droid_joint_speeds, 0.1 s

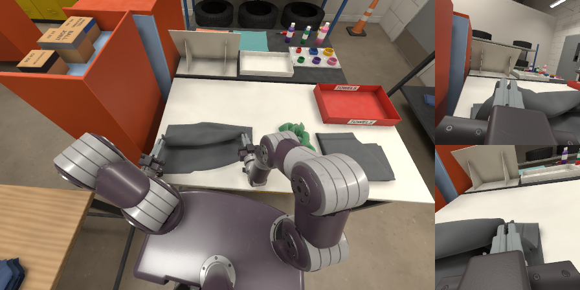R joints -24 32 85 67 5 -84 0, 475 -22 94, 93 33 -16, 33 -94 0, 5. L joints 69 49 74 73 -82 -107 -17, 342 338 145, 96 -15 25, -15 -99 -1, 4. Torso joints 748. Base. Head 12 60. Camera 7 16 807, 49 10 -87, 20 -98 0

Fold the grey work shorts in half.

[0.00, 0.00, 0.00, 0.00, 0.00, 0.00, 0.00, 0.98, 0.00, 0.00, 0.00, 0.00, 0.00, 0.00, 0.00, 0.98, 0.000, 0.000, 0.000, 0.00, 0.00, 0.00]
